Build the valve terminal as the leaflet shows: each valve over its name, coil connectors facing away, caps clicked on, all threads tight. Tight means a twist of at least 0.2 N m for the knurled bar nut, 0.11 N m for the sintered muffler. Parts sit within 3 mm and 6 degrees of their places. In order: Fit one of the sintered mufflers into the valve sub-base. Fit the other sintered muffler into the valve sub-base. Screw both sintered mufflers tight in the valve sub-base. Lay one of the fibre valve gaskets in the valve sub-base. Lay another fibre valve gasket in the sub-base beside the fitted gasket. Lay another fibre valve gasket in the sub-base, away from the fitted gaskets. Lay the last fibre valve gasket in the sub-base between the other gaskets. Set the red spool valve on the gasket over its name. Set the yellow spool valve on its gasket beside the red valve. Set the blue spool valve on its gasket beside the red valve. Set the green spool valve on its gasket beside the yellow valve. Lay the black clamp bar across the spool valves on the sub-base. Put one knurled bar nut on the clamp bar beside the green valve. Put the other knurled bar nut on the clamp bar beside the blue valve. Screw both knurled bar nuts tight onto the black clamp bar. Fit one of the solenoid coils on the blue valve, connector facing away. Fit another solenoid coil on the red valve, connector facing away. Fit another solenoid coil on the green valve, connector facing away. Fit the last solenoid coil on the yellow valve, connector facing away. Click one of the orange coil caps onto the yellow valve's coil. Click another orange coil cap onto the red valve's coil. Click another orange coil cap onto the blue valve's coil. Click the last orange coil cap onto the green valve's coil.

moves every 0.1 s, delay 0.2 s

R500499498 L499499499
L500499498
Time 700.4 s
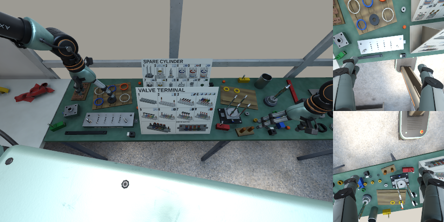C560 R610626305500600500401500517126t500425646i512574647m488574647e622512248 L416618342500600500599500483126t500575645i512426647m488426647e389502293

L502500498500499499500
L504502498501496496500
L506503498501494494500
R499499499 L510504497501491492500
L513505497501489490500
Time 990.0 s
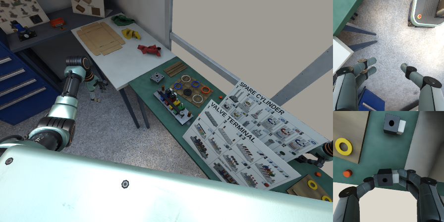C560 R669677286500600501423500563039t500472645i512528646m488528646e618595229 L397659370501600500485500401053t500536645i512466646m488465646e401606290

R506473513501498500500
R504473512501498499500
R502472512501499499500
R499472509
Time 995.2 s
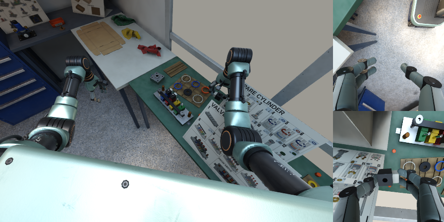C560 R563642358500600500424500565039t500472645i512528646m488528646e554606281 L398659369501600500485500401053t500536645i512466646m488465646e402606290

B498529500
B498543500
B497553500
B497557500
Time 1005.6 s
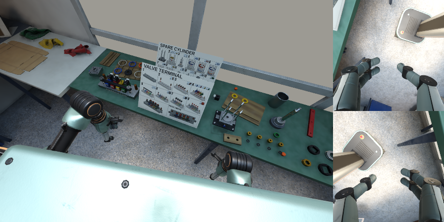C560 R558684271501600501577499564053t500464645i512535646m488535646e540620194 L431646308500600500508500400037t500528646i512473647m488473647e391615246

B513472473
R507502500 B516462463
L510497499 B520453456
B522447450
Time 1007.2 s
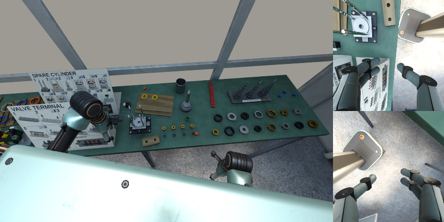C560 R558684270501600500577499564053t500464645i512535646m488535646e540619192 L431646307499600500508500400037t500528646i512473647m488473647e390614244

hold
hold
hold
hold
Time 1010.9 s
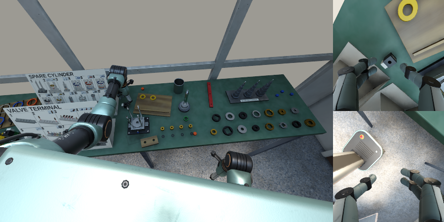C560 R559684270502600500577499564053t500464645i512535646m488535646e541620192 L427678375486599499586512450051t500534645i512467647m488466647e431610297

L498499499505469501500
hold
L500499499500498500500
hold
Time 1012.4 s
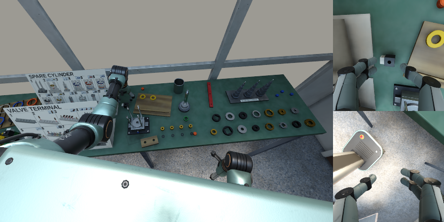C560 R559684270502600500577499564053t500464645i512535646m488535646e541620192 L426680375484599499599516505051t500534645i512467647m488466647e431611297

L496520497t500496500i500505500m500505500
L499514498t500488500i500512500m500512500
L500506499t500488500i500512500m500512500
L501501499t500498499i500502499m500502499
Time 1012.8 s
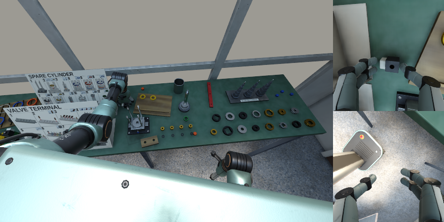C560 R559684270502600500577499564053t500464645i512535646m488535646e542620192 L424689373484599499599516505043t500530646i512471647m488471647e431610297

Lt500493498i500506498m500505498
Lt500487495i500510496m500509496
Li500511497m500510497
L500498498t500485496i500512497m500512497
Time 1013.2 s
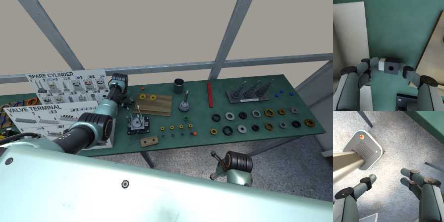C560 R559684270502600500577499564053t500464645i512535646m488535646e542620192 L424689374484599499599516505040t500529645i512472647m488472646e431610297

L500486497
L501472496
L503460490501499500500t500486496
L505453483501499499500
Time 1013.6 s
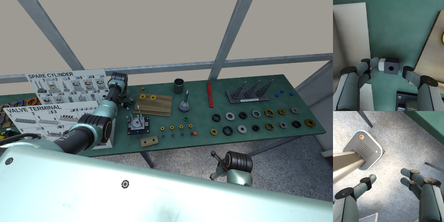C560 R559684270502600500577499564053t500464645i512535646m488535646e542620192 L424684373484599499599516505039t500528645i512472646m488472646e430612294

L500448481502500498500
L491447482503501497500
L477451487504501495500
L465458493506501494500
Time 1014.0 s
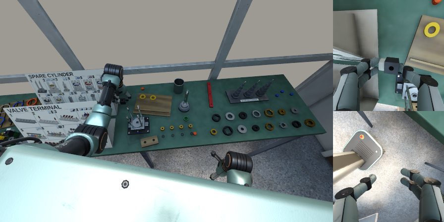C560 R558684270501600500577499564053t500464645i512535646m488535646e541620192 L424663366487599503599513506039t500528645i512472646m488472646e423617286

L456462498506501494500
L452467501506501494500
L452471505505501494500
L453474508504500496500
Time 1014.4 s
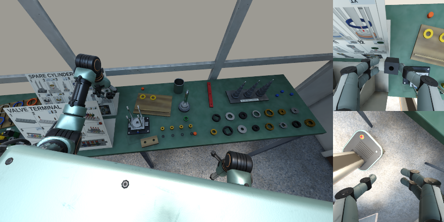C560 R559684270502600500577499564053t500464645i512535646m488535646e542620192 L407647365495599512600504505039t500528645i512472646m488472646e400610282

L461480508502499497500
L471485507502499498500
L484491504
hold
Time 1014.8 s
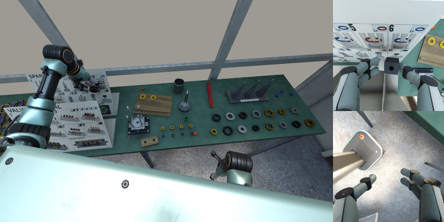C560 R559684270502600500577499564053t500464645i512535646m488535646e542620192 L390639369501599516600498506039t500528645i512472646m488472646e386599282

hold
hold
hold
hold
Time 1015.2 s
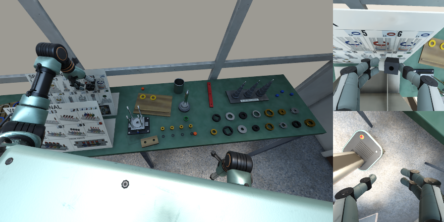C560 R559684270502600500577499564053t500464645i512535646m488535646e542620192 L388638369500599516600499506039t500528645i512472646m488472646e385598282

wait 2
B498503501
B493513503
B485526507
B478537511
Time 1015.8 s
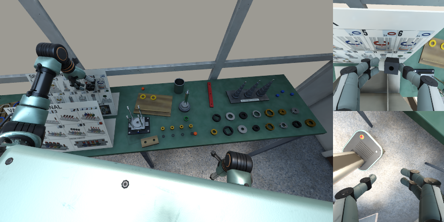C560 R558684270501600500577499564053t500464645i512535646m488535646e540619191 L388638369500599516600499506039t500528645i512472646m488472646e383598281

L492501496 B473545513
B473547513
B474545513
B479535510
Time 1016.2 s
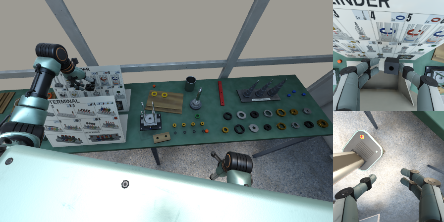C560 R559683270502600500577498564053t500464645i512535646m488535646e542619192 L388638369500599516600499506039t500528645i512472646m488472646e385598282

B486523507
B495510503
B501509503
B504521506
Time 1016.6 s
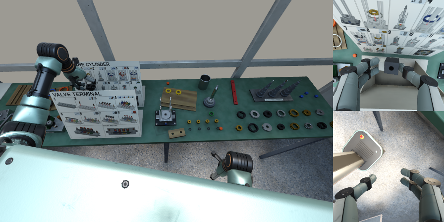C560 R561683270502600501577498564053t500464645i512535646m488535646e546620193 L390638370501599517600498506039t500528645i512472646m488472646e388598283

B505538510
B506550512
B506556514
B506554513
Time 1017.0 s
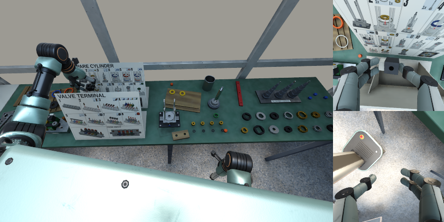C560 R557684270501600500577499564053t500464645i512535646m488535646e538620192 L387637369500599516600500506039t500528645i512472646m488472646e381598282

B505546511
B503531508
B501515505
hold
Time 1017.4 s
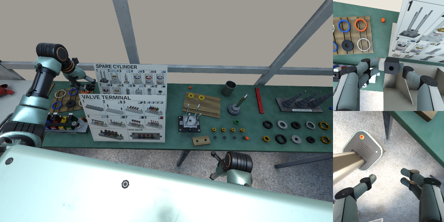C560 R561683269502600500577498564053t500464645i512535646m488535646e546620191 L390639369501599516600498506039t500528645i512472646m488472646e388598281

L505496497500500501500
hold
hold
hold
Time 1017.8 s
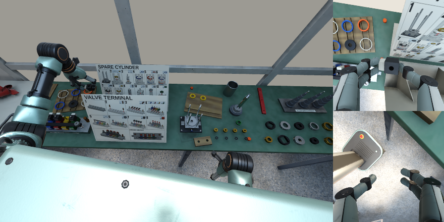C560 R558684270501600500577499564053t500464645i512535646m488535646e541620192 L389637369500599516600499506039t500528645i512472646m488472646e384598283

hold
hold
hold
hold
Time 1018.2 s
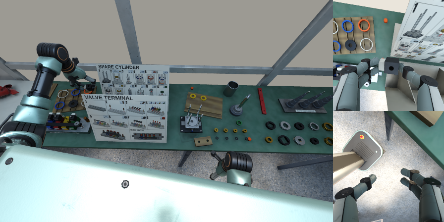C560 R559683270502600500577498564053t500464645i512535646m488535646e543620192 L389638369500599516600499506039t500528645i512472646m488472646e386598282

L488505492500513502500
L472513485500527504500
L458518477500538506500
L454521473500545507500
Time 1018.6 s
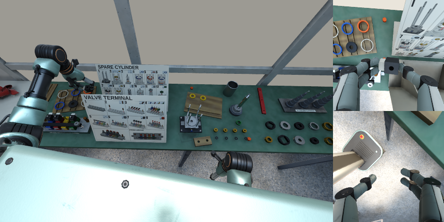C560 R558684270501600500577499564053t500464645i512535646m488535646e541620192 L383641366500599516599502486039t500528645i512472646m488472646e380596278

L454522471500548507500
L458521472500548507500
L460520473500547507500
L461520473499546507500
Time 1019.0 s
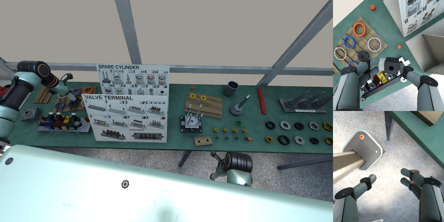C560 R559683270502600500577498564053t500464645i512535646m488535646e543620192 L364651355501599515567511427039t500528645i512472646m488472646e369585267

L463519475500543506500
L467518478500537505500
L475514483500527504500
L487507489500515502500
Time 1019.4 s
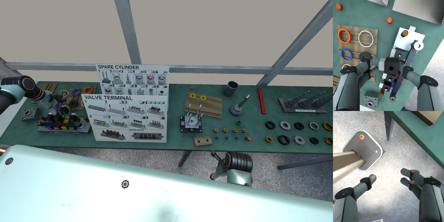C560 R559684270502600500577499564053t500464645i512535646m488535646e542620192 L347660345502599514511514402039t500528645i512472646m488472646e364579262

L497501495500505501500
hold
hold
hold
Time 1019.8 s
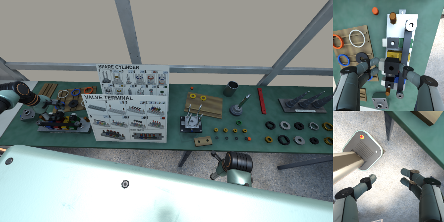C560 R559684270502600500577499564053t500464645i512535646m488535646e542620192 L344662342502599514498514401039t500528645i512472646m488472646e364579262

hold
L501498500
hold
hold
hold
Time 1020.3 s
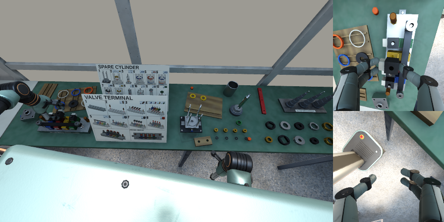C560 R559684270502600500577499564053t500464645i512535646m488535646e542620192 L344662343502599514498514401039t500528645i512472646m488472646e364579262

L502500500
L502502501
L501503500
L501504499
L501511499
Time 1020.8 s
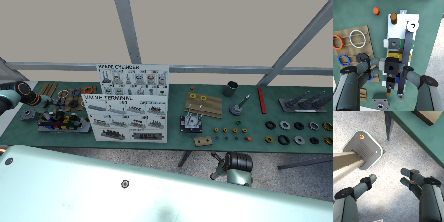C560 R559684270502600500577499564053t500464645i512535646m488535646e542620192 L344663343502599514498514401039t500528645i512472646m488472646e365581262

L501518500
L501522500
L501520499
L501513499
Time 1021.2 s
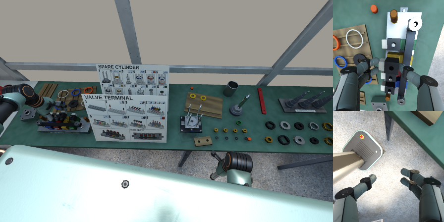C560 R559684270502600500577499564053t500464645i512535646m488535646e542620192 L344669343502599514498514401039t500528645i512472646m488472646e369588264

hold
Lm500510498
hold
R502499501500499500500 Lt500489497i500509498m500508499
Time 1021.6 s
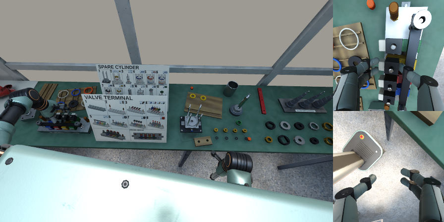C560 R559684270502600500577499564053t500464645i512535646m488535646e542620192 L344674344501599514498514401039t500529645i512472646m488472646e371591265

R513498506500496500500 L501499499t500496499i500503499m500503499
R525498513500492500500 L501498499t500501500i500499500m500499500
R537498522500493500500 Lt500502500i500498500m500498500
R544498530500495501500 L501496499t500503500i500497500m500497500
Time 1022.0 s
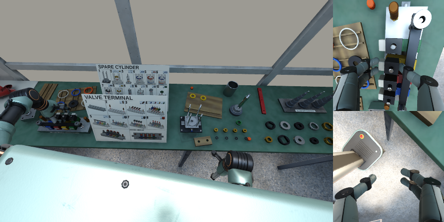C560 R563683272502600500574498567053t500464645i512535646m488535646e551622194 L344674344502599514498514401041t500529645i512472646m488472646e371590265

R547497534 L501484499t500504500i500496500m500496500
R547497534500498501500 L500471499t500505500i500495500m500495500
R545497532 L500465499
R546496533501498500500 L501466498
